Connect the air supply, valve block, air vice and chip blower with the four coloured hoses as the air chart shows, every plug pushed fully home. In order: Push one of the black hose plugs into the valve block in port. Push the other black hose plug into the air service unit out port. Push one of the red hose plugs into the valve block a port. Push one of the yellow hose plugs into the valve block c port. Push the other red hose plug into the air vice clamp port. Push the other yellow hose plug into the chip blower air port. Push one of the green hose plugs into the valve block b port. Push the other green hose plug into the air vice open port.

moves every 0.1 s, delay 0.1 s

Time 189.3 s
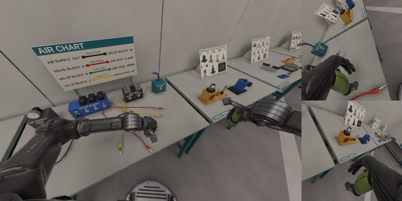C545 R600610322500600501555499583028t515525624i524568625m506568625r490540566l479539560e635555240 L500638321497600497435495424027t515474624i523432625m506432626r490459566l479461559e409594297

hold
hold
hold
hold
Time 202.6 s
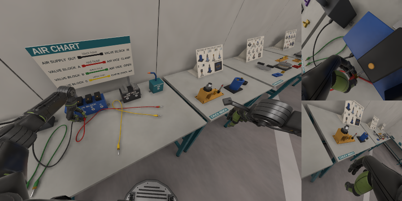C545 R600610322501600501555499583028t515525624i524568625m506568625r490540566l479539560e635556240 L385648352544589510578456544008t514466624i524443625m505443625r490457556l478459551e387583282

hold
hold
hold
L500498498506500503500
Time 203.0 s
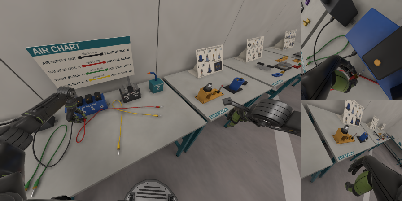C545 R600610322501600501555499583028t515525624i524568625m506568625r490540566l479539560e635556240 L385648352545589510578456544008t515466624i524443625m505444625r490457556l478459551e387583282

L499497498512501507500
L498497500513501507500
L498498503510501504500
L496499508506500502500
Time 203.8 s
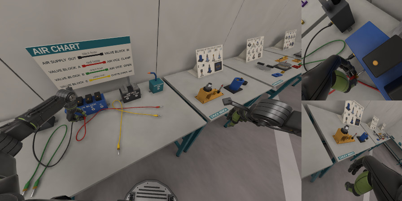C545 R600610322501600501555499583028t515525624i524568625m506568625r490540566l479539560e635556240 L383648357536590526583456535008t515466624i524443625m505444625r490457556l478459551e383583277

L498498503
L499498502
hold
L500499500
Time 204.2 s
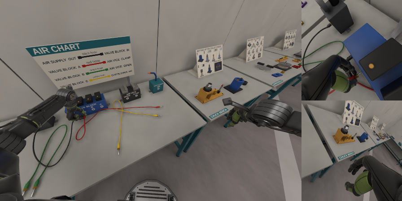C545 R600610322501600501555499583028t515525624i524568625m506568625r490540566l479539560e635556240 L382648358536590526583457535008t515466624i524443625m505444625r490457556l478459551e384583279

hold
hold
hold
hold
L501498499
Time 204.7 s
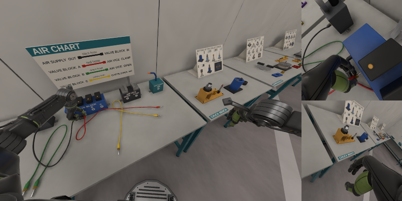C545 R600610322501600501555499583028t515525624i524568625m506568625r490540566l479539560e635556240 L382648359536590526583457535008t515466624i524443625m505444625r490457556l478459551e384583279

hold
hold
hold
L499499502
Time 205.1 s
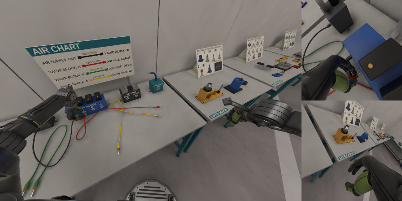C545 R600610322501600501555499583028t515525624i524568625m506568625r490540566l479539560e635556240 L382648359536590526583457535008t516466624i524443625m505444625r490457556l478459551e384583279

L497499505
L497499506t501473489
L497499507
L497498507
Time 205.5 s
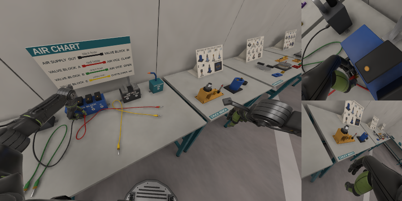C545 R600610322501600501555499583028t515525624i524568625m506568625r490540566l479539560e635556240 L381648361536590525583457536008t514466624i524443625m505444625r490457556l478459551e386583282

L497498508
hold
hold
hold
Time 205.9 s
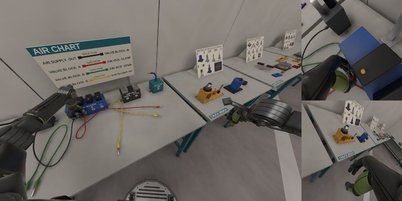C545 R600610322500600501555499583028t515525624i524568625m506568625r490540566l479539560e635556241 L380648362536590525583457536008t514466624i524443625m505444625r490457556l478459551e387583283

hold
L501498501t504475490i497512495m500513493
L501498500t502489496i499506498m500506497
L501499500t499500500i500499500m500499500
L501499500t499503500i501497500m499497500
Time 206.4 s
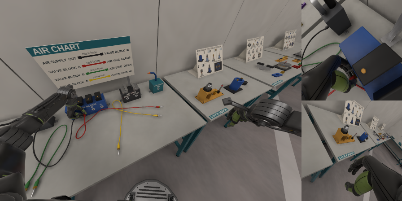C545 R600610322501600501555499583028t515525624i524568625m506568625r490540566l479539560e635556241 L380648362536590525583457535010t514467624i524442625m505443625r490457556l478459551e387583282

L501499500504500502500t499504500i500496500m500495500
L502499498507500504500t500505500i500494500m500493500r500502502l500501502
L503499494510497506500t501503500i500494500m501493500r500502506l501502505
L504499492512493508500i500496500m501496500r500500505l500501504
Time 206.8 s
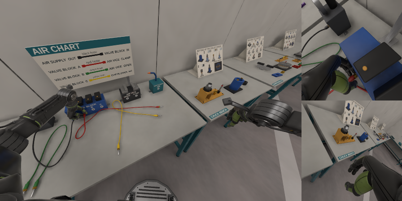C545 R600610322501600501555499583028t515525624i524568625m506568625r490540566l479539560e635556240 L381648361530589535585458533021t514472624i524435625m505436625r490459558l478460553e384583277

L505500491513492509500i500499500r500501503
L505500492513492509500r500500502l500500502
L505501492512492509500
L505501492512492509500r500499503
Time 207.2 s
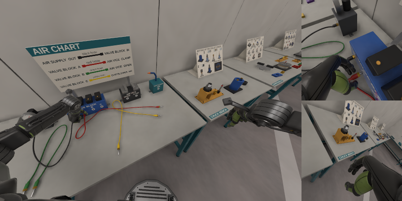C545 R600610322501600501555499583028t515525624i524568625m506568625r490540566l479539560e635556240 L382648359512583554586464536023t515472624i524434625m506434625r490459562l478460556e380584270

L505500493513491508500r500500502l500500502e498503494
L506500494513492508500r500500502e500506495
L507501494512493508500e507525490
L506501494511493508500r500501501l501500501e515542484
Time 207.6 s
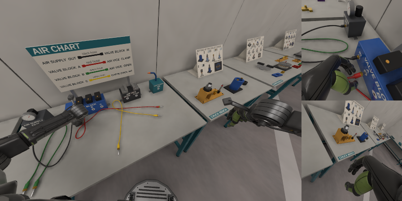C545 R600610322501600501555499583028t515525624i524568625m506568625r490540566l479539560e635556240 L384648357495572569586467540023t515472624i524434625m506434625r490459565l478460558e380589267

L502501494508494506500r500501501e514535486
L499500496e506515494
Ll500501501
hold
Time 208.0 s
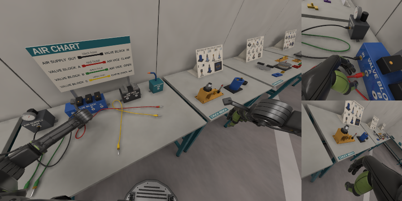C545 R600609322500600501555499583028t515525624i524568625m506568625r490540566l479539560e635556240 L384648356488567574585469542023t515472624i524434625m506434625r490460566l479461559e384598263

hold
hold
hold
hold
hold
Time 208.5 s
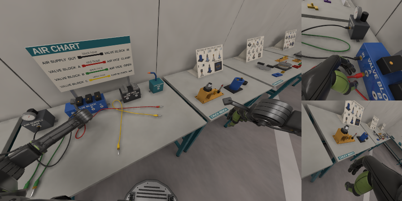C545 R600609322501600501555499583028t515525624i524568625m506568625r490540566l479539560e635555240 L384648356488567574585469542023t515472624i524434625m506434625r490460566l479461560e384598263

L499500499t500496500i500504500m500504500
L498500499e502504498
Lt500496500i500504500m500504500e503504498
Lt500496500i500504500m500504500
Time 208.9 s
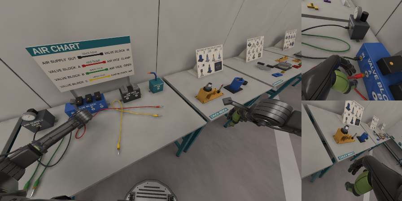C545 R600610322501600501555499583028t515525624i524568625m506568625r490540566l479539560e635556240 L384649356488567573585469542015t515469624i524438625m506438625r490460566l479461560e384599262

Li500504500m500504500
Lt500496500i500504500m500504500
Lt500496500i500505500m500505500
Lt500496500i500505500m500505500
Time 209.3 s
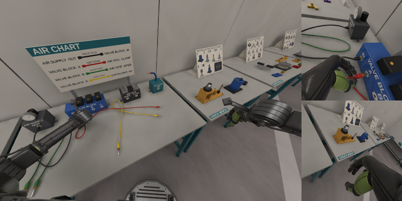C545 R600610322501600501555499583028t515525624i524568625m506568625r490540566l479539560e635556240 L384649356488567574585469542007t515465624i524442625m506443625r490460566l479461560e384599262

L499498501t500501500i499500500m500505500
L498498502i500499500m500505500e503505500
L497498506m500505500e505508501
L496498508m500506500e506507503
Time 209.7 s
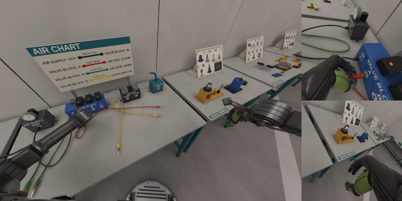C545 R600610322500600501555499583028t515525624i524568625m506568625r490540566l479539560e635556241 L383648357488567573585469542006t514467624i524442626m506448626r490460566l479461560e386601263

L496497509t501498500i500501500m500504500e506506504
L495497508t503479493i498511496m499509494r500500499l500499499e506506504
L494497510t506461482i496520492m498516489r500500497l501500497e507506505
L494496513t509450469i494526487m497521484e507505506
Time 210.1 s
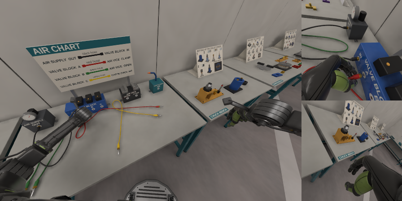C545 R600609322500600501555499583028t515525624i524568625m506568625r490540566l479539560e635556241 L382649360488568573585469543003t513466624i524444625m506452624r490460565l479461559e388603264

L493496513r500500497l501499497e507505506
L493496513i493524487m498520486r500500497l501500497e506504505
L493496513t510452470m498520487e504502505
Li494525487r500500497l500500498
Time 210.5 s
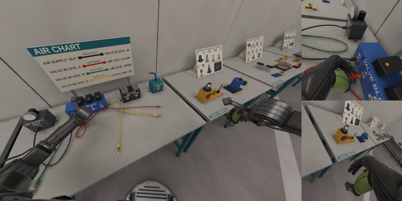C544 R600609322500600502555498583028t515525624i524568625m506568625r490540566l479539560e635556242 L381649361488568572585469543001t512464624i525444625m505454623r491460561l479461555e389606266

hold
L494495512i494525487r499500497l500500498
hold
L494494513r500499498l500499498
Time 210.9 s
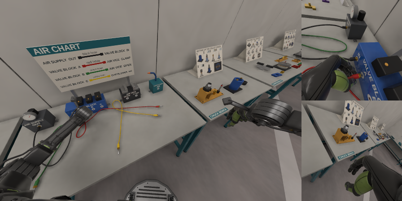C545 R600609322500600501555499583028t515525624i524568625m506568625r490540566l479539560e635556242 L381649361488568573585469543000t512464624i524444625m505456622r490460558l479461553e390606265

L493492514e505502506
hold
L494492512r499499499l500499499
hold
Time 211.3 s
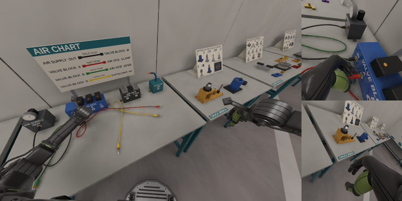C545 R600609322500600501555499583028t515525624i524568625m506568625r490540566l479539560e635556242 L381649362488568572585469543000t511464624i524444625m505456622r490459557l478459551e391607266

hold
L492491515t511452470r500498499
L491490517
hold
hold
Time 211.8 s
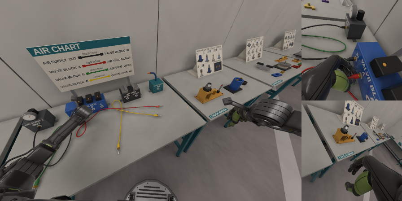C545 R600609322500600502555499583028t515525624i524568625m506568625r490540566l479539560e635556242 L380649363488569572585469544000t511464624i524444625m505457621r490457556l478459551e391607267

L494490510t511453472i494525488m499516489
L497490506t509463481i496518492m499507494r500501502l500500501e501502498
L499490502t505488496i499503498m501491501r500502507l500501503e502504496
L500490499t503507501i500492500m501482503r500502506l501502507e501504494
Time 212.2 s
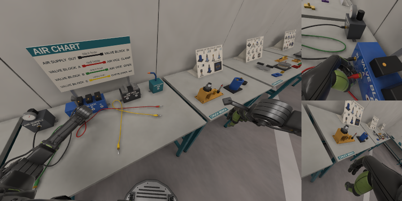C545 R600609322501600501555499583028t515525624i524568625m506568625r490540566l479539560e635555241 L381649362488568572585469543000t512464624i524443626m506455622r490458557l478459552e392608264

L500491496t503510500i500492499m501479503l501502505e501504494
L500491493t503512501i499494499m500478504r500500502e501504494
L501495493t501507501m500484502r500500502l500500503e502505494
L503500494t500501500i500499500m500496500r500500502l500500502e504506495
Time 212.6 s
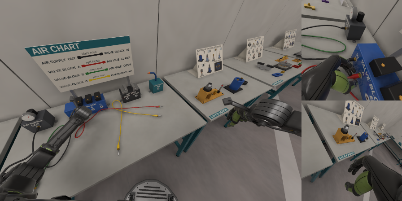C545 R600610322500600501555499583028t515525624i524568625m506568625r490540566l479539560e635556240 L381647360488567574585469542024t516473624i523434625m506432625r490459563l479461557e393610261

Lt499499500m500503500r500500502l500500502
Lr500500502
L500499499m500504500
hold
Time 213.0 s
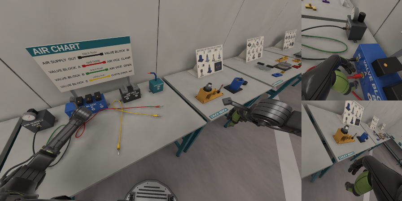C545 R600610322501600501555499583028t515525624i524568625m506568625r490540566l479539560e635556240 L382647359488567574585469542024t515473624i524433625m506433625r490460565l479461559e394611261

hold
hold
L499499499
L499499499
hold
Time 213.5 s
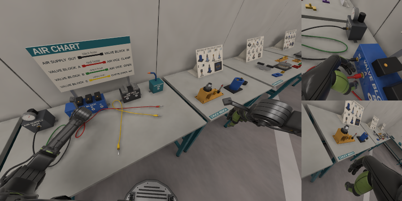C545 R600610322501600501555499583028t515525624i524568625m506568625r490540566l479539560e635556240 L382647359488567574585469542024t515473624i524434625m506434625r490459566l479461560e394611261

hold
L501500498
L501501497499500500500
hold
hold
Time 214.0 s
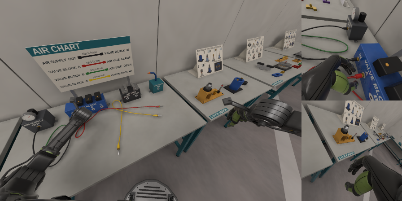C545 R600610322501600501555499583028t515525624i524568625m506568625r490540566l479539560e635556240 L382648358488567573585469543024t515473624i524434625m506434625r490459566l479461560e394611260

hold
Lt500496500i500504500m500505500
hold
Lt500496500m500505500
Lt500496500i500504500m500505500
Lt500496500i500504500m500505500
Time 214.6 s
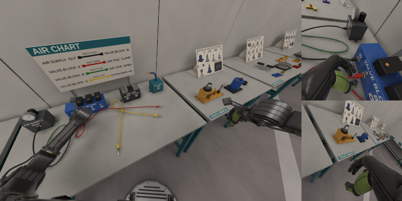C545 R600610322501600501555499583028t515525624i524568625m506568625r490540566l479539560e635556240 L382647358488567573585469543015t515469624i524437625m506439625r490459566l479461560e394611260

Lt500496500i500504500m500505500
Lt500496500i500504500m500505500
L500499500t500496500i500504500m500506500
L499499501t500496500i500504500m500506499
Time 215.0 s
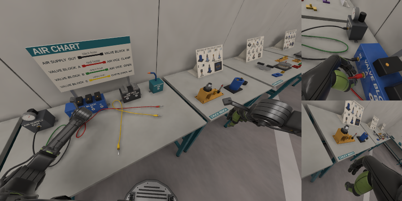C545 R600610322501600501555499583028t515525624i524568625m506568625r490540566l479539560e635556240 L382648358488567573585469543006t515464624i524442625m506444626r490459566l479461560e394611260

L498499503t500501500i500504500m500507499
L496498508i500505500m500501499
L494497512t501489497i499503499m499506497
L495497512r500500499l500500499
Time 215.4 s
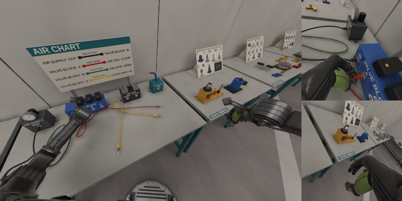C545 R600610322500600501555499583028t515525624i524568625m506568625r490540566l479539560e635556241 L381647360488568573585470543005t513466625i524447626m507446626r490459566l479461560e394611263

L497498508r500500498l500500498
L497499507t504487497i499503499
Lt504486496m500508497r500500498l501500498
L497499506t505485495i499504498m500509496
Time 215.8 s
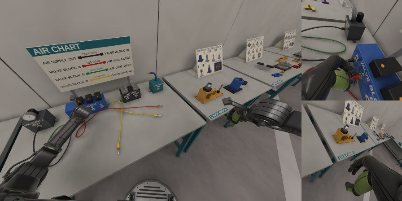C545 R600610322500600501555499583028t515525624i524568625m506568625r490540566l479539560e635556241 L380647362488568572585470543005t512465625i523446625m506445626r490460564l478461558e394611264

Lt505484495
Lt505484495i499504498r500500499l500499499
L498499504t504490496i500500499m500504497r500499500l500499500
L499499502t504501499i501492501m500495499r500500502l500500502
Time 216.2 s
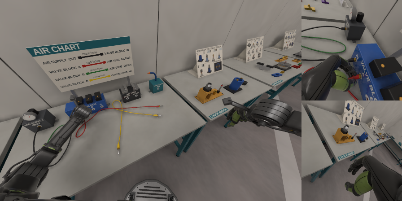C545 R600610322500600501555499583028t515525624i524568625m506568625r490540566l479539560e635556241 L381647362488568572585470543004t512465625i523446625m506445626r490460563l479460556e394611264

L500499500t503509500i501487501m500488499l500501503
L500499498t503510501i501487501m500488500
L501498496t501509500i500492500m500489500r500500502
L502494493t500504500m500496500
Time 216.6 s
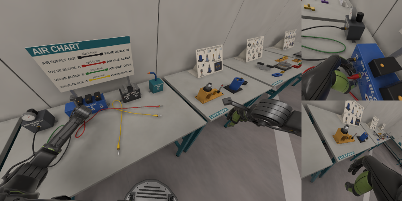C545 R600610322501600501555499583028t515525624i524568625m506568625r490540566l479539560e635555240 L381647361488567573585469543024t515473625i524433625m506433625r490460565l479461559e395611262

L505484489t500501500m500500499
L508475486m500502500
L512474488499503500500e490492495
L518477492498507500500
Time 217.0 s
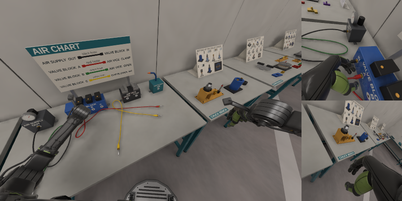C545 R600610322501600501555499583028t515525624i524568625m506568625r490540566l479539560e635556240 L384639356488567573585469542028t515475624i524432625m506432625r490460566l479461559e391609260

L524484499496512501500
L529490505494515501500
L531493507493517501500
L532494508493518501500
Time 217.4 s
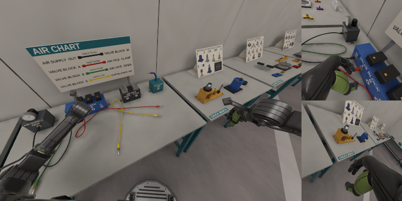C545 R600610322501600501555499583028t515525624i524568625m506568625r490540566l479539560e635556241 L396633357501572569592473527028t515475625i524432625m506432625r490460566l479461559e391608262

L531494508494517501500e502496513
L531494508494517501500e503495514
L532494508494517502500e505497514
L532495508494517501500
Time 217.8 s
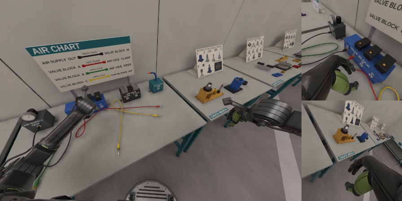C545 R600609322501600501555499583028t515525624i524568625m506568625r490540566l479539560e635555240 L411631360516579559597477504028t515475625i524432625m506432625r490460566l479461559e393606268

L531496508494517501500
L532496508494517501500
L532496508494518503500
L532496508495518504500
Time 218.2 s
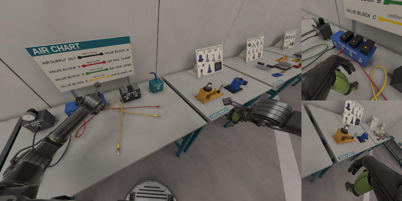C545 R600610322501600501555499583028t515525624i524568625m506568625r490540566l479539560e635556240 L426630364528585545596479480028t515475625i524432625m506432625r490460566l479461559e397606276

L533497508496517504500
L534498509497517505500e513496519
L533499509496517505500
L533499508496517505500
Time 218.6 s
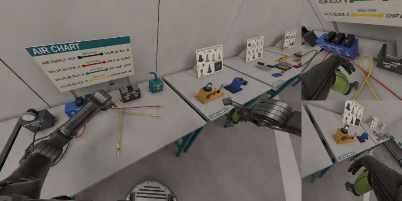C545 R600610322500600501555499583028t515525624i524568625m506568625r490540566l479539560e635556240 L441630367531590531589484457028t515475625i524432625m506432625r490460566l479461559e403604284

L532499508496517505500
L533499508496517505500
L533500508496517505500
L533501508497517505500
